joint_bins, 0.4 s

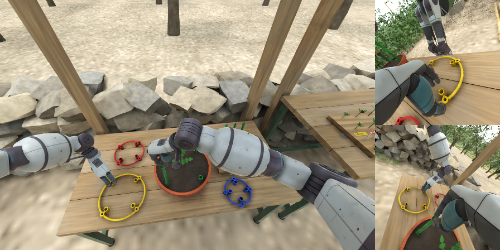R joints 58 28 -70 118 49 -67 9, 475 134 310, -1 1 -100, 33 94 0, 0, tips 22 45 153, 24 69 155, 9 56 79. L joints 65 58 -94 67 121 -71 -131, 501 484 66, 0 0 -100, 57 82 0, 61, tips 22 -18 153, 34 -98 154, 9 -99 154. Torso joints 548. Head 3 46. Camera 136 4 909, 70 4 -72, 5 -100 0

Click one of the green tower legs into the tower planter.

124 131 127 128 126 132 126 0 128 128 128 128 128 128 128 128 128 128 128 128 128 128 128 128 131 128 128 128 128 128 128 128 128 128 128 128 128
